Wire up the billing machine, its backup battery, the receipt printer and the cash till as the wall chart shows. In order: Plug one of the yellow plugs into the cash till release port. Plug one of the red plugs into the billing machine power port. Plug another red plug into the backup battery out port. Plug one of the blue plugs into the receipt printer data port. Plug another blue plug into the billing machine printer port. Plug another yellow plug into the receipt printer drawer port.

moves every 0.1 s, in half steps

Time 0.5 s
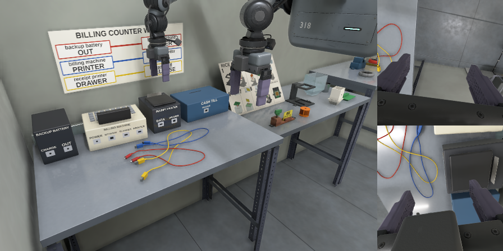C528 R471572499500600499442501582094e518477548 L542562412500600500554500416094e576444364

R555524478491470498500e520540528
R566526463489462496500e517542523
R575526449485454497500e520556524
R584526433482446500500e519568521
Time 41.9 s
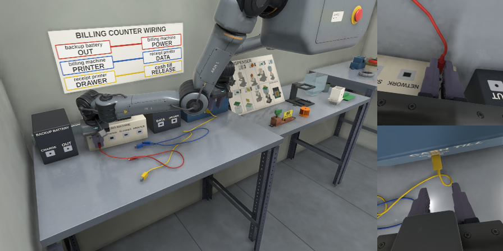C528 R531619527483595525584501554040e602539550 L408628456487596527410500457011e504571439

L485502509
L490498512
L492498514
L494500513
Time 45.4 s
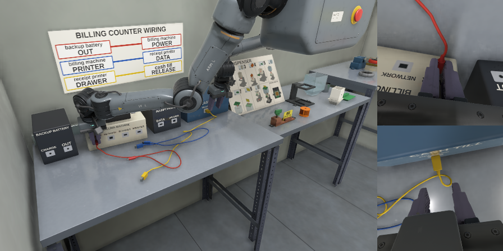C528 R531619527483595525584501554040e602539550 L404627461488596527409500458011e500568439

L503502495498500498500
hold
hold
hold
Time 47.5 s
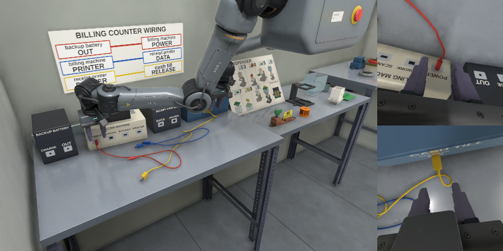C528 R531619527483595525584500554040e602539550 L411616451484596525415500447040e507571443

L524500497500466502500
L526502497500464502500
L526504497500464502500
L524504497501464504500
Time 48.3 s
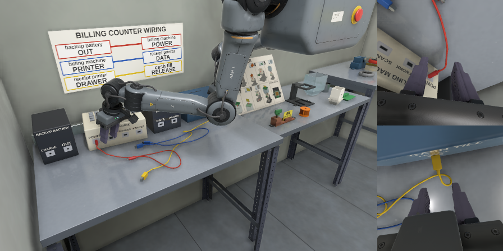C528 R531619527483595525584500554040e602539550 L422617450470594513457498410040e527578433

L526508495500464502500
L526508495500466502500
L527510495500466502500
L526510495501464504500
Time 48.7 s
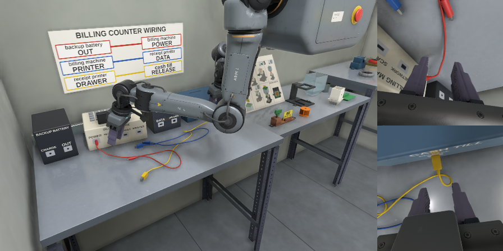C528 R531619527483595525584501554040e602539550 L428619449466594504483498402040e532579422

L528512497500464502500
L528512497500464502500
L526512497502464502500
L527514495502464502500
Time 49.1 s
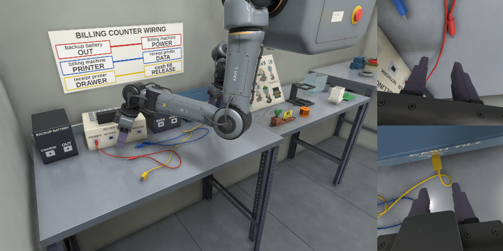C528 R531619527483595525584501554040e602539550 L434622448464593495511499401040e533578409

L528516497500464502500
L527516495500466502500
L526514495500468502500
L524514497500472502500
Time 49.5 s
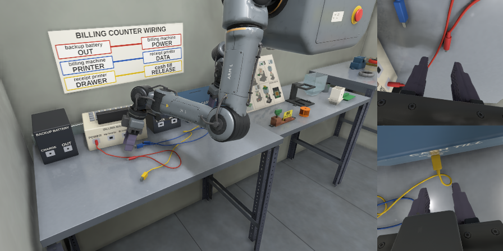C528 R531619527483595525584501554040e602539550 L440625447465593486536499407040e528575398

L518510497500478502500
L512506498500486500500
hold
L502502500500498500500
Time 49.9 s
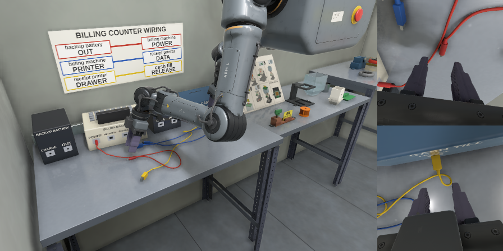C528 R531619527483595525584501554040e602539550 L442627447466592483544500410040e525573395

hold
L500500500
L498500498
L490504490
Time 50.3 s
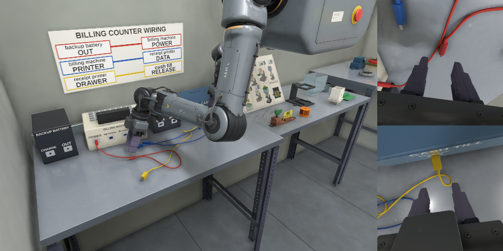C528 R531619527483595525584501554040e602539550 L442627446466592483544500410040e525573395

L481512477500502500500
L473518465500504500500
L470522461
L476528472500502500500
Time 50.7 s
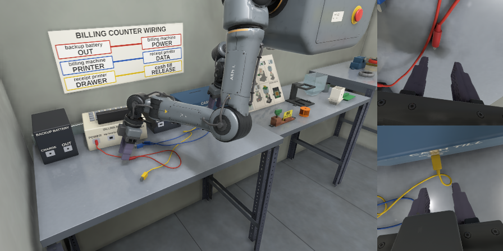C528 R531619527483595525584500554040e602539550 L436631439466593483543500410040e530575400

L487532486
L496530499
L498524509
L496514519
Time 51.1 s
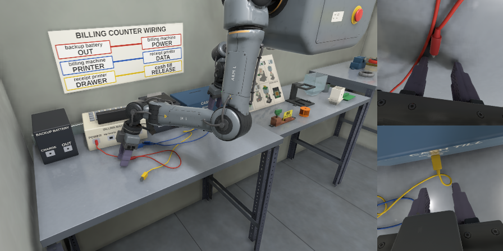C528 R531619527483595525584500554040e602539550 L435637439466593483542500409040e531577404

L495504525
L495498525
L496500523
L496500513
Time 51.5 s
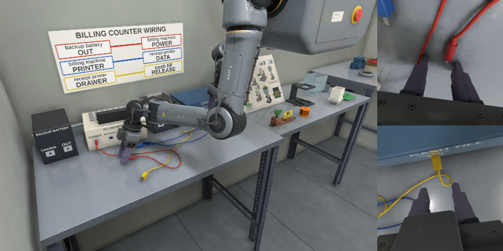C528 R531619527483595525584500554040e602539550 L434637444466592483542500409040e528577406

L499500504
hold
hold
L513500504500500500496
L525500505500500500492
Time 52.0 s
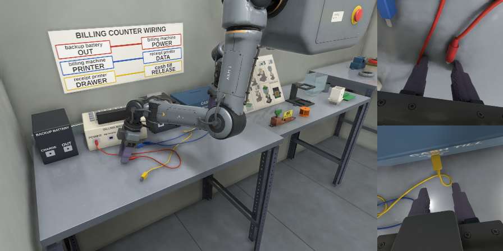C528 R531619527483595525584501554040e602539550 L435637445466592483543500410040e528576406

L531500504
L533500504500498500488
L530500506
L525500503
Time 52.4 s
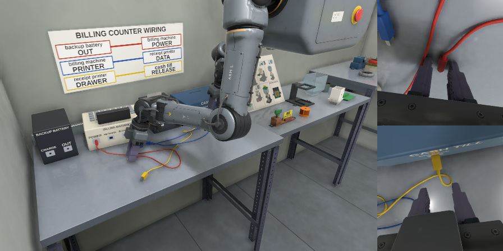C528 R531619527483595525584501554040e602539550 L442637446466592483543500410028e530576402

L515500503
hold
L498500500
L498500500502500500472
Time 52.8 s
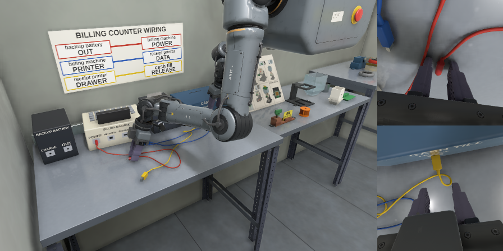C528 R531619527483595525584500554040e602539550 L444637446466592483543500410028e530575400

L500500500
hold
hold
hold
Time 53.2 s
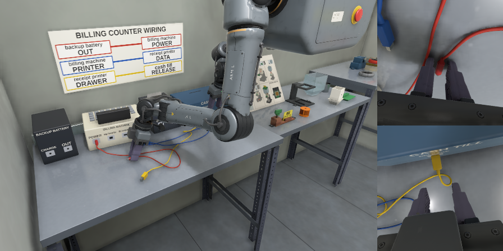C528 R531619527483595525584501554040e602539550 L444637446466593484543500410016e531576401

hold
hold
hold
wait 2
L500484500
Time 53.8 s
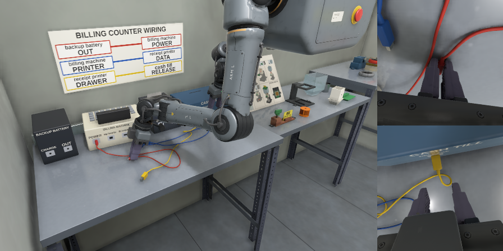C528 R531619527483595525584500554040e602539550 L444637446466593484543500410011e531576401

L496466501500502500500
L485456499498512500500
L478458500500524500500
L472468501500530500500
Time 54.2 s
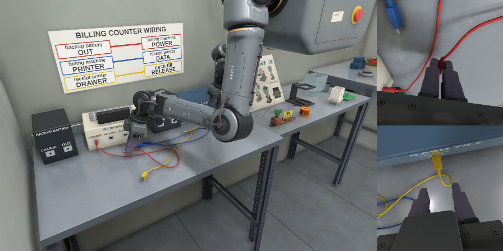C528 R531619526483595525584501554040e602539550 L440628446464593488532500405011e531575399

L470478502500532500500
L467480500500534500500
L467484500500534500500
L467486500500534500500
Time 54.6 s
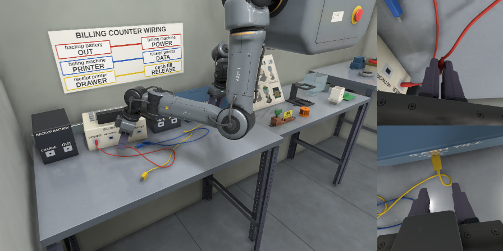C528 R531619527483595525584500554040e602539550 L433624447462593498506500400011e535578409

L467486500500534500500
L469488500500534500500
L469490500500534500500
L469492500500534500500
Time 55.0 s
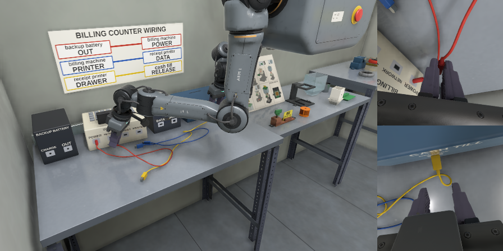C528 R531619527483595525584500554040e602539550 L426622446463593508480500402011e535579423

L469492500500534500500
L469494500500534500500
L469496500500534500500
L469496500500534502500
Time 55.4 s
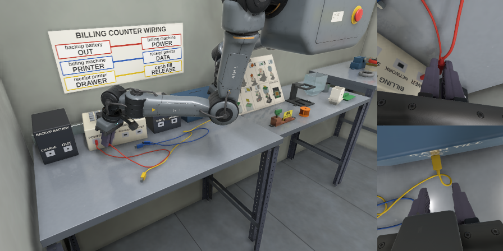C528 R531619527483595525584501554040e602539550 L419621447467593518454500411011e528578434

L469496500500534500500
L469500500498534500500
L469500500500534500500
L471502499500534500500
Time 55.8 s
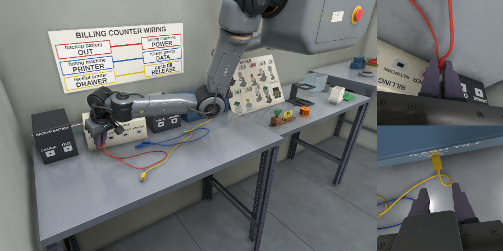C528 R531619527483595525584501554040e602539550 L413621447472593526433500426011e518575440

L472502501500534500500
L473504499500532500500
L477504498500526500500
L484502499500520500500
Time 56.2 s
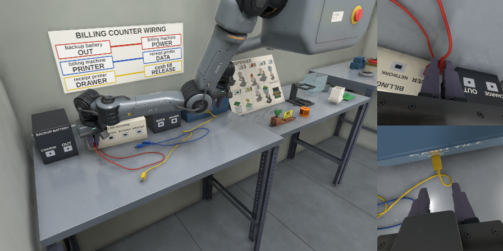C528 R531619527483595525584501554040e602539550 L407621447479593531418500443011e507571441

L489502498500514500500
hold
hold
hold
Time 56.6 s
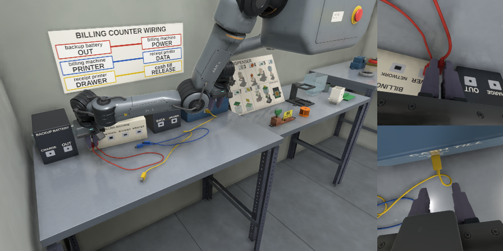C528 R531619527483595525584500554040e602539550 L406622446480593532415500447011e504570440

L483506497
L464510493
L447512488
L436516486
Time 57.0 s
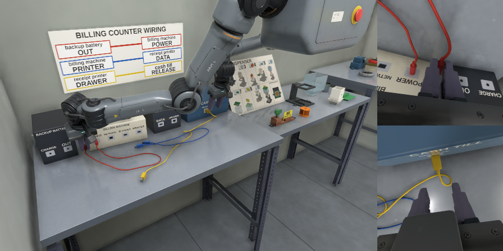C528 R531619527483595525584501554040e602539550 L398624445480593532415501447011e497568435

L436518486
L442514487
L456510492
L469508498
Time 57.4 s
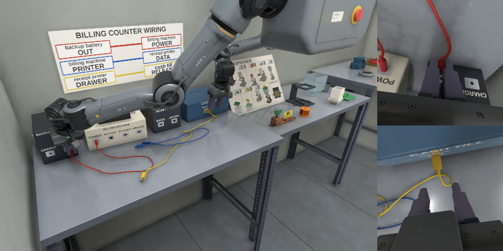C528 R531619527483595525584501554040e602539550 L386627442480593532415501447011e485560428

L478506504
L485502507
L490500510
L490498512
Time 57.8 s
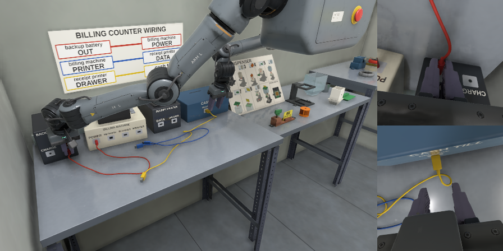C528 R531619527483595525584501554040e602539550 L383628444480593532415500447011e481557427

L492498512
L494498511500500502500
hold
L495498507
L495498507
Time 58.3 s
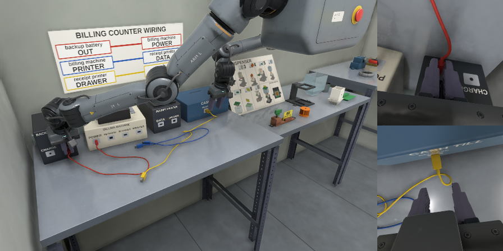C528 R531619526483595525584500554040e602539550 L382628445480593532416500447011e480556427

hold
hold
L492496514502500502500
L487494519505500503500
L486492523
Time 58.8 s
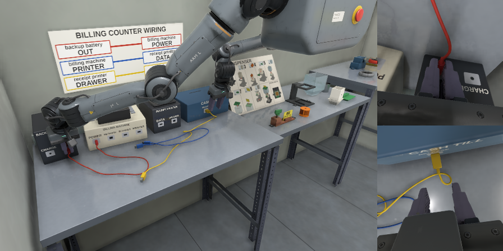C528 R531619526483595525584500554040e602539550 L382628446480593532416500446011e479555427

L485490525
L486490521
L486490521507500505500
hold
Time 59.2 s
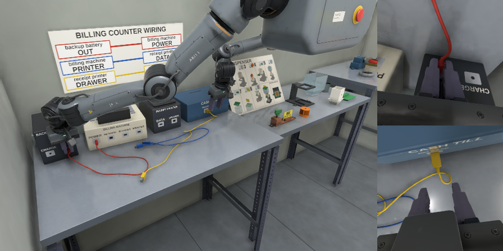C528 R531619526483595525584500554040e602539550 L382628446480593532416501446011e478554428

hold
L483488526507502507500
L480486532
hold
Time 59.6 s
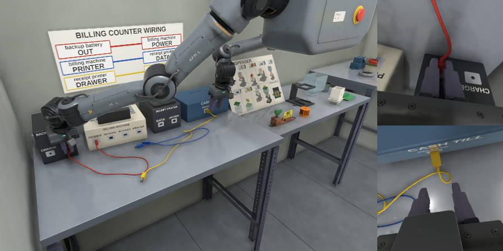C528 R532619525484595525584500554040e602539550 L382628446480593532416501446011e478554428

hold
hold
hold
L485490519505502505500
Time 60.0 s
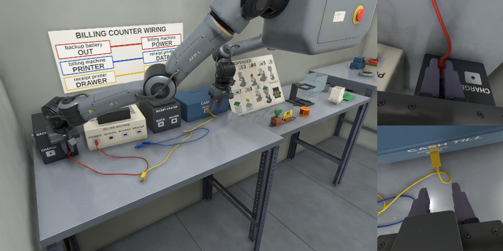C528 R532619525484595525584500554040e602539550 L382628447481593532416501446011e478554428

L492494512503500504500
L497498505502500502500
L502502500500500500500
L504502497
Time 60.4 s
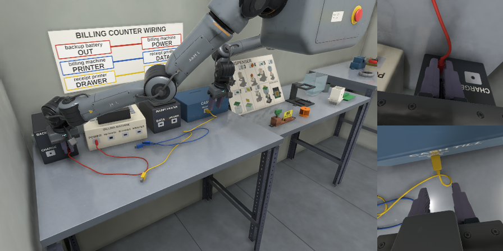C528 R531619527483595525584501554040e602539550 L382628447480593531416500446011e479555428

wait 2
L504502499500500498530
hold
L504502497
hold
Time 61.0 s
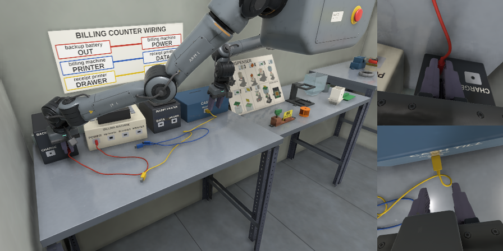C528 R531619527483595525584501554040e602539550 L382628447480593532416500446011e479555427

hold
hold
hold
hold
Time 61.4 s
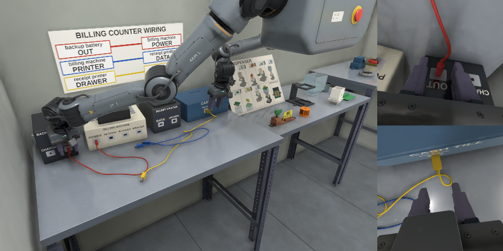C528 R531619527483595525584501554040e602539550 L382628446481593531416501446041e479555427

L500496500
L501484496
L506468491
L514458479
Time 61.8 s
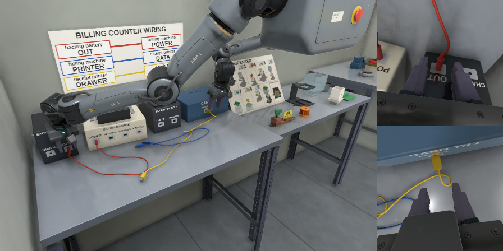C528 R531619527483595525584501554040e602539550 L383623445481593531416501446041e481557428

L522458467
L522468465
L515480475
L508490488
